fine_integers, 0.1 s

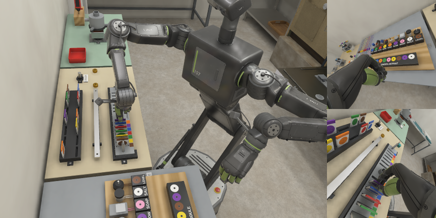R 430 -176 70, 4 9 -100, -47 -88 -10, 2, tips 16 37 125, 24 54 125, 6 54 125, -10 41 63, -21 39 57. L 382 364 205, 1 0 -100, -100 0 -1, 0, tips 15 -42 124, 24 -50 125, 6 -50 125, -10 -42 60, -22 -40 55. Base. Camera 920 558 947, -53 -51 -67, -75 66 9
43037,-17609,6961,-29529,7400,-207,241,1560,3676,12478,2354,5436,12524,634,5399,12509,-989,4088,6331,-2121,3949,5722,38243,36405,20545,-22186,22212,-112,0,1488,-4191,12411,2420,-5002,12526,577,-4993,12499,-976,-4154,6035,-2160,-4033,5472,0,0,0

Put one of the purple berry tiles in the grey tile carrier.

43013,-17680,6942,-29527,7402,-218,308,1560,3576,12478,2354,5536,12524,634,5499,12509,-997,4094,6292,-2121,3959,5773,38225,36346,20593,-22172,22202,-113,0,1489,-4369,12279,2323,-4905,12520,563,-4883,12446,-982,-4164,6039,-2128,-4028,5479,-5,6,-1
